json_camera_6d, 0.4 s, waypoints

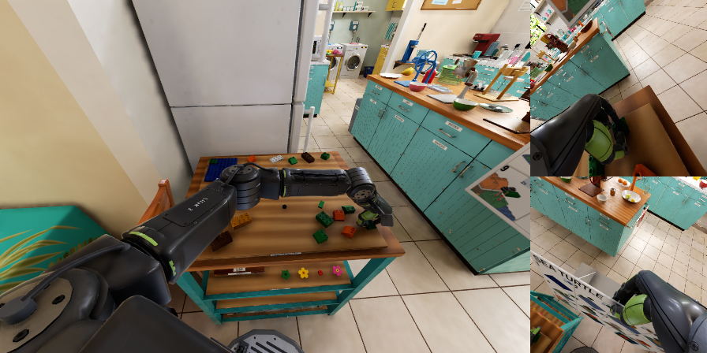R 638 -36 148, -35 53 77, 93 12 34, 0, tips 16 40 124, 22 53 125, 4 53 125, -12 52 121, -27 50 109. L 343 159 583, 1 75 66, -98 14 -14, 9, tips 17 -30 107, 18 -64 108, 6 -44 74, -10 -40 66, -22 -39 60. Base. Head 24 41. Camera 1361, 0 -75 -66
{"right": {"position": [0.638, -0.036, 0.148], "rotation": [-0.092, -0.837, 0.539, 0.933, 0.117, 0.341], "gripper": 0.000, "thumb": [0.016, 0.040, 0.124], "index": [0.022, 0.053, 0.125], "middle": [0.004, 0.053, 0.125], "ring": [-0.012, 0.052, 0.121], "little": [-0.027, 0.050, 0.109]}, "left": {"position": [0.343, 0.159, 0.583], "rotation": [0.198, 0.645, -0.738, -0.980, 0.138, -0.142], "gripper": 0.009, "thumb": [0.017, -0.030, 0.107], "index": [0.018, -0.064, 0.108], "middle": [0.006, -0.044, 0.074], "ring": [-0.010, -0.040, 0.066], "little": [-0.022, -0.039, 0.060]}, "base": [0.000, 0.000, 0.000], "head": [0.410, 0.721]}

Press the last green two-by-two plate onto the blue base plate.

{"right": {"position": [0.638, -0.037, 0.147], "rotation": [-0.092, -0.837, 0.539, 0.933, 0.117, 0.341], "gripper": 0.000, "thumb": [0.019, 0.059, 0.116], "index": [0.020, 0.039, 0.119], "middle": [0.004, 0.049, 0.123], "ring": [-0.011, 0.049, 0.120], "little": [-0.027, 0.050, 0.109]}, "left": {"position": [0.342, 0.161, 0.584], "rotation": [0.198, 0.645, -0.738, -0.980, 0.138, -0.142], "gripper": 0.008, "thumb": [0.018, -0.030, 0.105], "index": [0.018, -0.060, 0.107], "middle": [0.006, -0.044, 0.072], "ring": [-0.010, -0.040, 0.064], "little": [-0.021, -0.039, 0.058]}, "base": [0.000, 0.000, 0.000], "head": [0.410, 0.721]}
